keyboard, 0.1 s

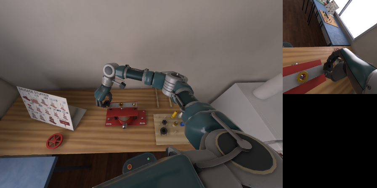R -216 558 309, -2 100 -1, -68 -2 -73, 30, tips 15 25 124, 24 69 125, 6 70 125, -10 40 64, -21 40 58. Base. Camera 838, 0 83 56, 100 0 0

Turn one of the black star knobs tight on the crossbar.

> e10 x15 index 0 -2 0 middle 0 -2 -1
